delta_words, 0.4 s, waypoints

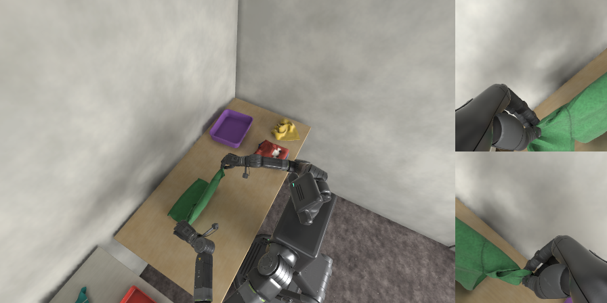R -22 1207 786, -43 89 13, -85 -45 28, 0, tips 15 44 124, 21 56 126, 3 44 124, -13 47 121, -28 49 109. L -227 1194 412, -34 90 28, 69 44 -58, 0, tips 15 -39 125, 20 -52 126, 6 -50 127, -12 -47 121, -28 -49 109. Base. Camera 1383, 0 80 60, 100 0 0

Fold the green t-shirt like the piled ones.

R right 39 down 37 near 22 tipnear 1 tipright 2t504532482i498478490m502493496r500500500l500500500 L right 42 down 40 near 24 tipaway 1 tipleft 1t503466483i499518491m499511494r500499500l500499500 B500500500
